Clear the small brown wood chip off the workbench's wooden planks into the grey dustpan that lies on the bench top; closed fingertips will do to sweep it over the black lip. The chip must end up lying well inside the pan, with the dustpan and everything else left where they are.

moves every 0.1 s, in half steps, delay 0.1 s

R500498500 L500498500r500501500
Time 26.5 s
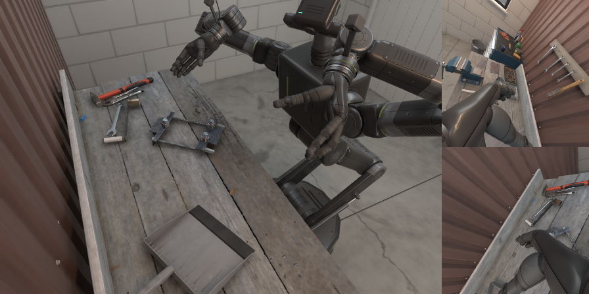C543 R474616469470534411420543543096t515488623i521606624m504606625r487607622l472604602e488622567 L537589360412534468457470585096t515512623i521394624m504394625r487393622l472396602e635587368

R507504493498496496500t500506501i500494501m500494500r500494500l500496502 L498504500498506498500t500496501i500505501m500505500r500505500l500503502
R514514479495492489500t500511501i500489501m500488500r500488500l500491504 L492512497494516495500r500505500
R524524464492488481500t500511501i500488501m500488500r500488500 L487520494489526495500t500496501i500506501m500505500r500505500l500503502
R533530455489484475500t500512500i500488500m500488500r500488500l500496502 L483526492485534492500t500494500i500505500m500505500r500505500l500504502
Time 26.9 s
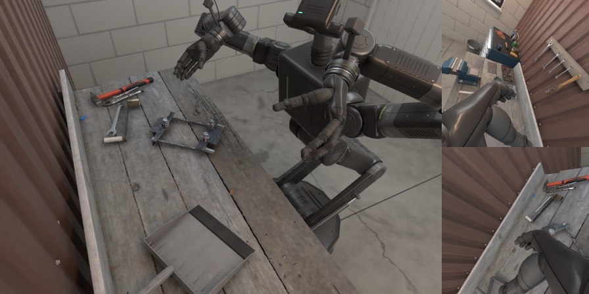C543 R476618467475533409421548539085t515497624i521596626m504597625r488597622l472598605e487623566 L536591360410535473463473589094t515508624i521399625m504398625r487398622l472398604e636590366

R540532450487482470500t500512500i500489500m500488500r500488500l501494503 L481532490483538492500t500494500i500505500m500505500r500505500
R546534451488482466500t500512500i500490500m500488500r500488500l501489503 L479536490481540492500t500495500i500504500m500505500r500505500l500503501
R548532453488484464500t500512500i500489500m500488500r500488500l500485502 L479538492479540492500t500495500i500504500m500505500r500505500
R549530457488484462500t500511500i500489500m500488500r500488500l500487500 L477540493479542492500t500494500i500504500m500505500r500505500
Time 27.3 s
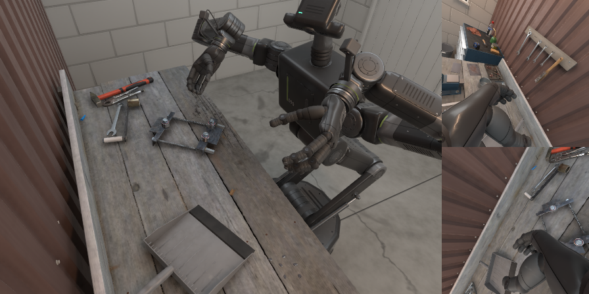C543 R485625456493529405430567525056t515511624i521582626m504582625r488582622l473587609e484627561 L531598358408538494488487598082t515502624i521406626m504404625r488404622l472403606e638605358

R551528459488484462500t500510500i500488500m500489500r500489500l500489500 L477540493479542492500t500495500i500504500m500505500r500505500l500504502
R552524464488486462500t500508500i500494500m500495500r500495500l500495500 L477542493477542493500t500495500i500504500m500505500r500505500l501509504
R550522465488488460500t500502500i500496500m500496500r500497500l500495500e492518481 L477544493475540493500t500495500i500504500m500505500r500505500l501514503
R550520469490490461500m500499500e492520481 L477546493475540493500t500495500i500504500m500505500r500505500l500509501
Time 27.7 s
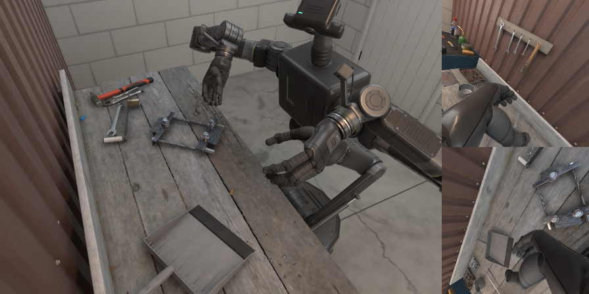C543 R498631446512519402453587511032t515523625i521570626m504570625r488571622l472574609e481632555 L526609357412545517521505598067t515494624i521412625m504412625r488412621l473412609e636630350

R549518473490492461500t501507498i500494499m500497499 L475546493472538495500t500495500i500504500m500505500r500505500l500504500
R549514475491492459500t500503500i500499500m500499500 L474550495472538497500t500495500i500505500m500505500r500505500l500504500
R547510477493492459500t500506499i500497499m500498499 L474552495470538497500t500495500i500505500m500505500r500505500l500505500
R545508479495494459500t499498501i500503500m500501500 L474554495468536496500t500496500i500505500m500505500r500505500
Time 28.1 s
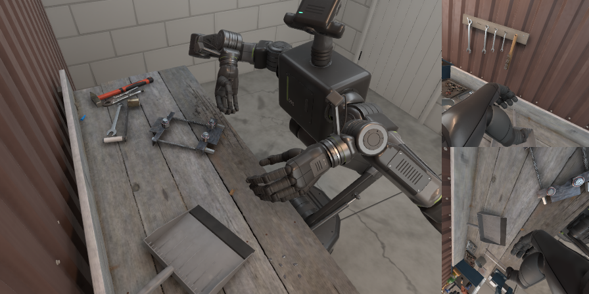C543 R507634441520509402477597504026t515526624i521567625m504568625r488570622l472572609e479637551 L521618356420552529545520587057t515489624i521417625m504417625r488417622l473419609e634644349

R545506479495496459500 L474558497468534496500t500496500i500505500m500505500r500505500l500504500e501534506
R544504481495496459500 L474560497466534496500t500496500i500505500m500505500r500505500l500505500e506520505
R542502485495496459500t500499500 L472564497464532496500t500496500i500505500m500505500r500505500l500505500e504512502
R538502486497498459500 L472566497462530496500t500496500i500505500m500505500r500505500l500505500e498508502
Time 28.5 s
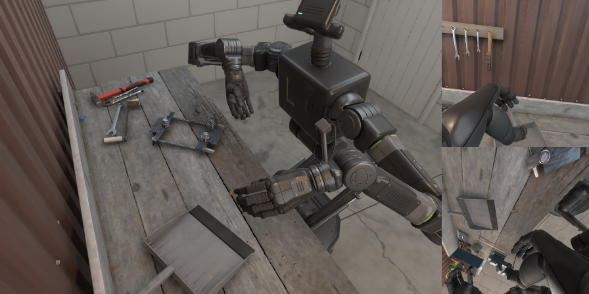C543 R517635436524499403506600501029t515525625i521569625m504569625r488570622l472572609e478642546 L516632355430562535565536567045t515484624i521423626m504424625r488424622l473425609e633652350

R536500486497500457500 L472572499460526496500t500496500i500505500m500505500r500505500l500505500e500494500
R534498486497500457500 L474576501458522495500t500496500i500505500m500505500r500505500l500505500e500484498
R532498485499500458500 L474584501457518491500t500496500i500505500m500505500r500505500l500505500
R528496487501500460500 L476582501455514491500t500496500i500506500m500505500r500505500l500505500
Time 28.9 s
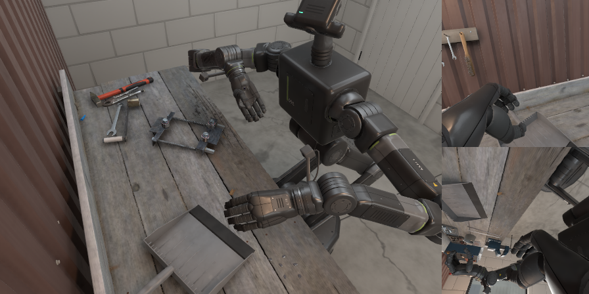C543 R525635432522489403540592499029t515525624i521569625m504569625r488570622l472572609e478650541 L510650354440576525578550538033t515479624i521430626m504431625r488431622l472432609e633649350

R526496487501502460500 L478588502455508487500t500496500i500506500m500505500r500505500l500505500
R524494487501502458500 L477590504457502485500t500495500i500506500m500505500r500505500l500505500
R522494486501502458500 L479588506462496484500t500495500i500506500m500505500r500505500l500505500
R519494488503504458500 L485588504466494484500t500495500i500506500m500505500r500505500l500505500
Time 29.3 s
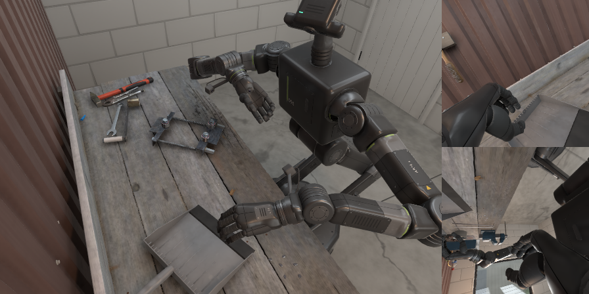C543 R529634428516484403566575499029t515525624i521569625m504569625r488570622l472572609e479656537 L505670353449586502585550520020t515473624i521438626m504437625r488438622l472439609e627656349

R517494490502504462500 L489574505477494489500t500495500i500506500m500505500r500505500l500505500
R515494492502504468500 L496566504489496495500t500495500i500506500m500505500r500505500l500505500
R509496495502502478500 L500544502t499495500i500506500m500505500r500505500l500505500
Lt499495500i500506500m500505500r500505500
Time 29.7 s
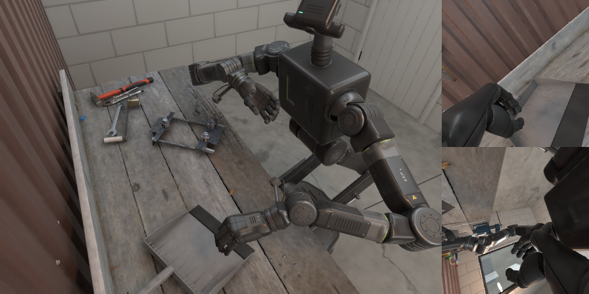C543 R532633426510484402581558499029t515525624i521569625m504569625r488570622l472572609e480660535 L504685353454588491586547517008t515467624i521445626m504444626r488444622l472445609e625665352

L500500502t500495500m500505500r500505500
Lt500495500m500504500
Lt500495500
Lt500495500
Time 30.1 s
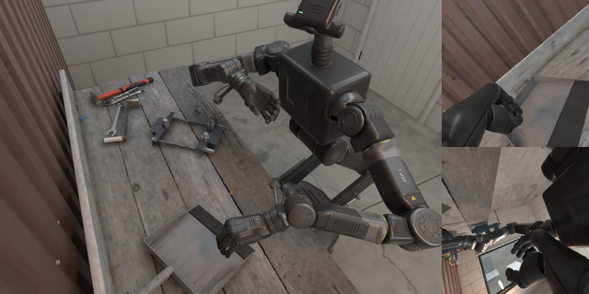C543 R532633426510484402582557499029t515525624i521569625m504569625r488570622l472572609e480660535 L504685353454588491586547517000t515462625i521449626m504449626r488449622l472447609e625665352

Lt501494498i500504498m500502499
L502494504t502484494i499509496m500504498
R502496504 Lt502481492i499511495m500505497
L502494504498500500500t502488495i499508497m500503498
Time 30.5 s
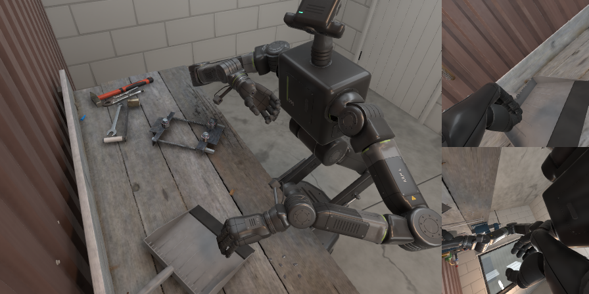C543 R532633426510484402582558499029t515525624i521569625m504569625r488570622l472572609e480660535 L504685353454588491586547517000t514457624i521449625m504451625r488449622l472447609e625665352

L502496502t501499499i500503499m501500500
Li500502499m500500501
hold
Lt500498499
R506498503500500496500e498496502 Lm500500499
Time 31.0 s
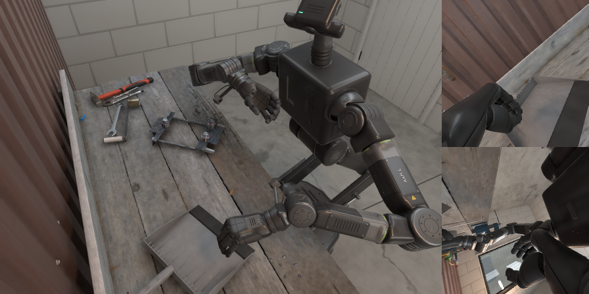C543 R532633426510484402582558499029t515525624i521569625m504569625r488570622l472572609e480660535 L504684353454588491587547517000t515459623i521449625m504451625r488449622l472447609e625665352

R512496501499498488500e498496500
R520492498500496478500e498496496
R527490497503494470500e499498492
R535488494505492458500e497498488
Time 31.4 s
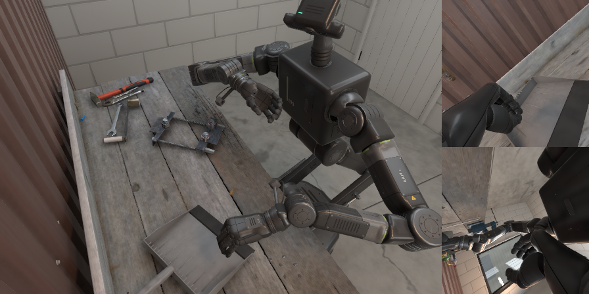C543 R535632426510484402588548501029t515525624i521569625m504569625r488570622l472572609e479659534 L504684353454588491587547517000t515459623i521449625m504450625r488449622l472447609e625665351

R535486492508492449500e497498488
R534484488511494439500e498498486
R528484483514496429500e498498484 Li500503499
R521490478519498422500e498498482 Lt501497500i499503499
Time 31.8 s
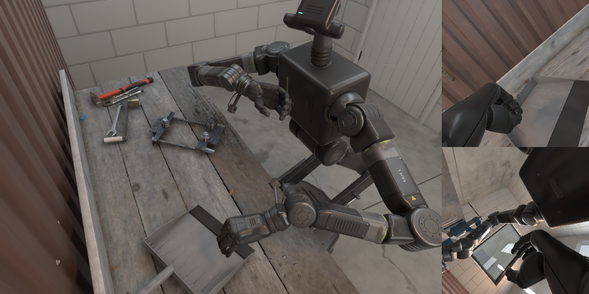C543 R542629423508487401599510507030t515525624i521569625m504569625r488570622l472572609e479658531 L504684353454588491586547517000t515459623i521449625m504450625r488449622l472447609e625665351

R507498473523502418500e498498480
R494510467529508417500
R482526460534514415500
R471542456538520414500 Lt501497499
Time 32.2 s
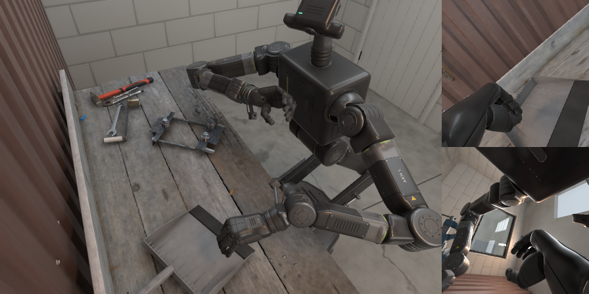C543 R542631416502504400587451500030t515525624i521569625m504569625r488570622l472572609e478657527 L504685353454588491587547517000t515459624i521449625m504450625r488449622l472447609e624665351

R461566457544528416500e498494478
R454586463547534423500e498488480
R449604472546538429500e498488480
R447616484548542435500e498490480 Li500503499
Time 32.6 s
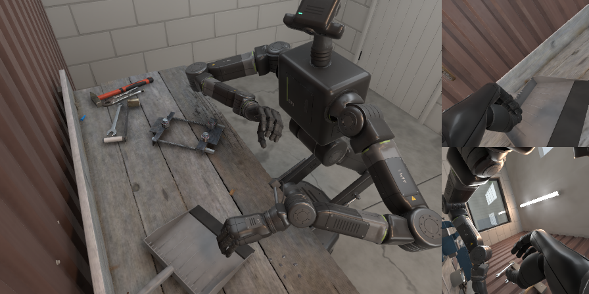C543 R533648407493537407543417464030t515525624i521569625m504569625r488570622l472572609e478656523 L504684353454588491586547517000t515459624i521449625m504450625r488449622l472447609e625665351

R448624498548544445500e498490480
R452624513547544455500e500488482
R457616525544542465500e502490482
R462606534539540472500e500490482
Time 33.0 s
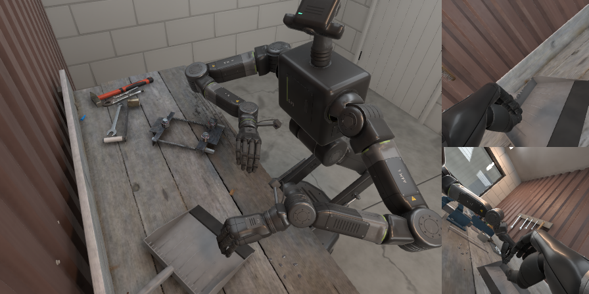C543 R523672407488566426500425434030t515525624i521569625m504569625r488570622l472572609e478655520 L504684353454588491587547517000t515458624i521449626m504450625r488449622l472447609e624665351

R467590539534536480500e500492484
R472574537530532487500e500492486
R480554532523524493500e501494488
R487536525517516496500e499496490
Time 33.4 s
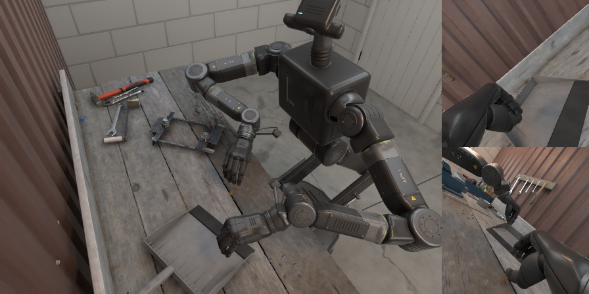C543 R516693415484584448469446421030t515525624i521569625m504569625r488570622l472572609e478654518 L504684353454588491586547517000t515458624i521449626m504450625r488449622l472447609e625665351

R492518515508508497500e499496494
Re500498496
hold
hold
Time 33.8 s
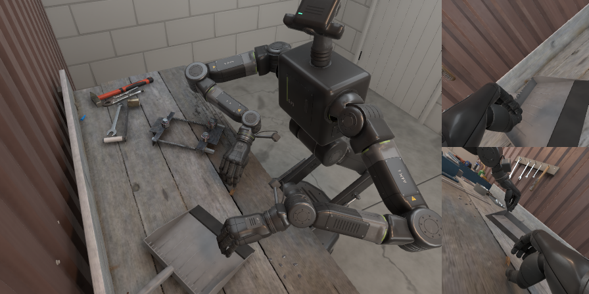C543 R514698418483588456462453420030t515525624i521569625m504569625r488570622l472572609e478654517 L504684353454588491587547517000t515458624i521449626m504450625r488449622l472447609e624665351

hold
Rt511509501i500492501m500491501r500490500l500490500
Rt517522497i500483495m500487497r499491501l499490501
Rt516521496i500483495m500486495r500490500l499490500
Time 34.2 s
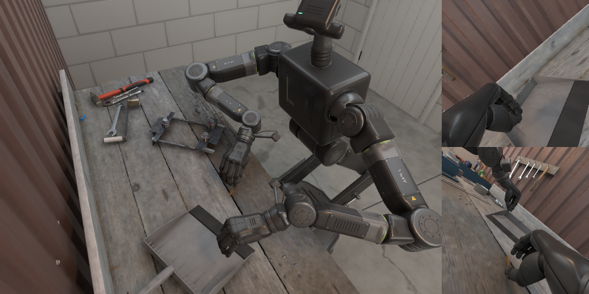C543 R514698418483588456462453420012t525534625i521560625m504561625r487562622l472564610e478654517 L504685353454588491587547517000t515458624i521449626m504450625r488449622l472447609e625665351

Rt513513495i499484493m501486493r500493499l501493500
Rt509505497i499488494m501490496
hold
Ri500496498
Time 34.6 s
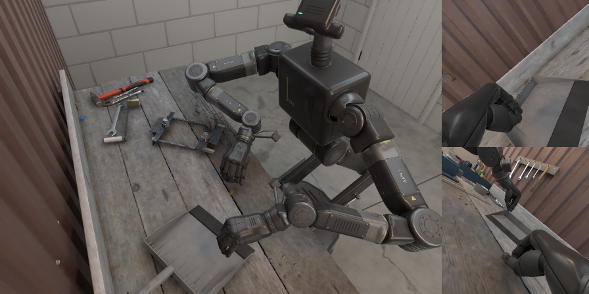C543 R514698418483588456462453420000t539547620i520543616m505547618r487556621l473557610e478654517 L504684353454588491587547517000t515458624i521449626m504450625r488449622l472447609e624665351

hold
hold
R502510502 L495536506
R504522502 L491572507
R502526502 L493582507
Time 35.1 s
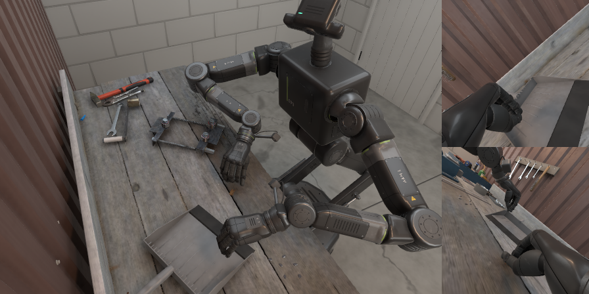C543 R514700418483588456462453420000t539547620i520541616m505547618r487556621l473557609e478656517 L503689353454588491587547517000t515458624i521449626m504450625r488449622l472447609e624670353

R502520502 L498562504e502540520
R502516502 L502540502e502528516
R502514502 L502524502
R500510502t500499501 L502510502t501492497i500506498m500502499
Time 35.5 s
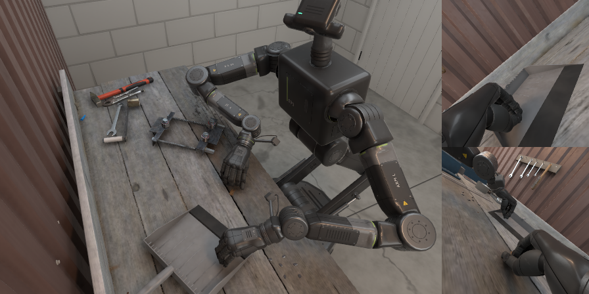C543 R514704418483588456462453420000t539549619i520541616m505547618r487556621l473557609e479658517 L503701353453588491586548517000t515457623i521448626m504450625r488449622l472447609e624676356

R500508502t500496501m499499500 Lt503478489i499515494m501507497
Rt501494502 Lt506466478i498523488m501511494
Rt501492502m499498499 Lt506467478m501511494
Rt501491503 Lt504477486i496515492m501508496
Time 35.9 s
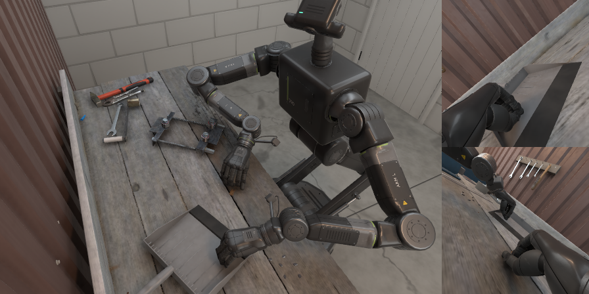C543 R514704418483588456463452420000t539548619i520541616m504547618r487556621l473557609e479658518 L503702354453588491586548517000t513450620i522452625m503451624r488449622l472447609e624676356

R496506498502502500500t501489503m501497499 L500502500t504486492i500510496m502506498
R491502487t501488504 L500504500t503494496i501506498m502504499
R483502472e500490478 Lt500502499i500501500m501502499
R475504457t498501501m500502501e501488470 L500506502t499509502i498495502m501500500
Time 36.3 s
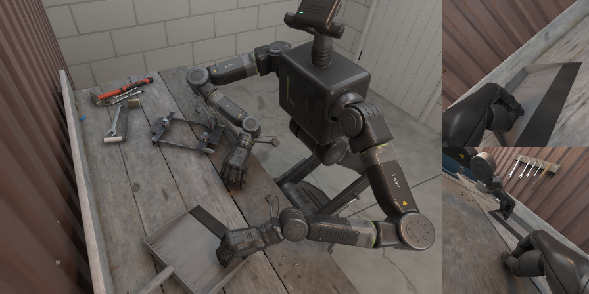C543 R513703416482588456462453421000t541545620i520541616m505544617r487555621l473557609e479657516 L503702353453588490586548517000t514450619i525453624m503450625r488449622l472447609e624676357

R465506438502504500500t498503501e505492454 Lt499508502
R452506412500512500500t500504500e514498433 Lt499507502m500500501
R439502384500514500500t500500501m500502501e522496416
R425498363t500498500m500503502e529488407 Li501499501
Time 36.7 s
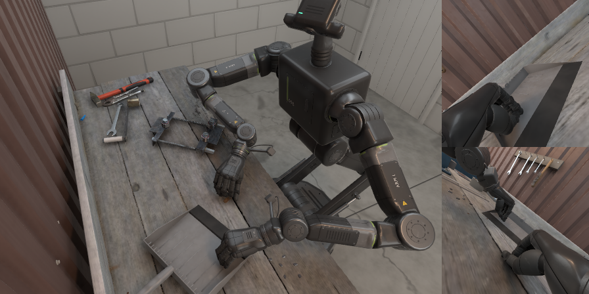C543 R507704404481588457459453422000t540549620i520540615m505545617r487555621l473557609e480656508 L503702353453588490586548517000t514453619i523450626m504450624r488449622l472447609e624676357

R416494352t500495501i500503502m500505503e537484402
R423492364t501492500m500504503e542502410
R438498390t500496500i500501500m500500501r500504504e548530427 Lt499504501
R449506414i500499499m500498499e549548441 Lt500495498i499504498m500502499
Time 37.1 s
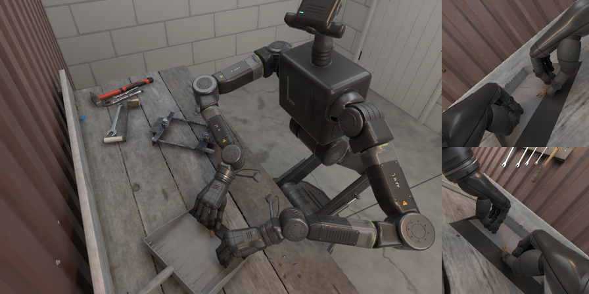C543 R491702375480588458457453423000t541548619i520543617m505548619r487554621l473557609e487653488 L503702353453588490586548517000t514456620i524450626m504450625r488449622l472447609e624676357

R459502431t499499502m500497498r500500501e548536449 Lt502480491i498512494m501506497
R475502457t501500502m500497498r500499499 Lt505468482i497519490m501510495
R488500481t501500503m500498499 Lt506469482i496516491
Rt500498502m500499500
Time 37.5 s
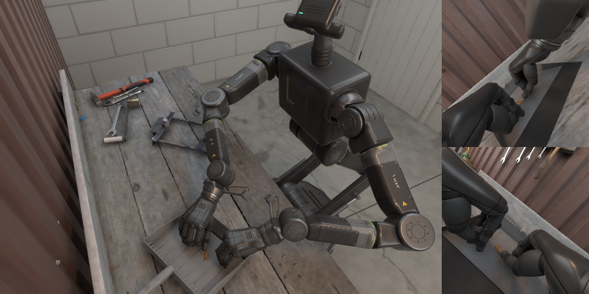C543 R483703360480589458456454423000t541548619i520542616m505546618r487555623l473557609e496659478 L503702354453588490586548517000t513450619i523456624m502451624r488449622l472447609e624676357

Rt500495502m500501501 Lt507476485i500516491
Rt500492502
R500496502t486487505i501517510m499515508r500505500l500505500 L500500500t507478487m503510495r500499500l500499500
R500478504t471476505i501523510m499520508r500509499l500506500 L502482500t504499500i502496502m502495501r499488503l497488502
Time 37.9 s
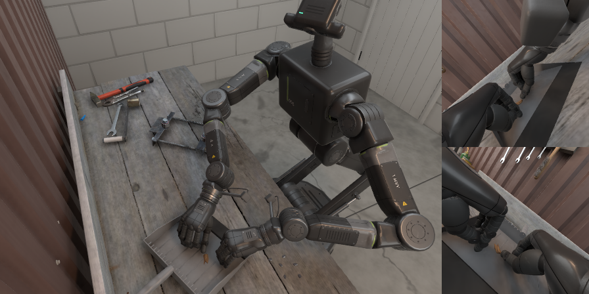C543 R483702360480588458456453423000t540547620i520546619m504549620r488556622l473558610e497660477 L503702354453588490586548517000t512446618i520455623m502450625r488449622l472447609e624676357

R497456508t468467503i501524506m500520505r500510499l500510500 L504458502t500534508i503462506m501468504r497465504l496466500
R498434516t474463498i500519501m500516501r500512500l499515500 L511430505t497560505i503447502m501450501r499454501l500456494
R501416524t489476497i500518500m500516500r500514501l500516500 L523414507t500560504i503451499m500453499r501461497l502469494
R504408539t503488500i500518500m500518500r500519501l499521499e466446530 L539406508t502538496i500473495m502475497l501483493
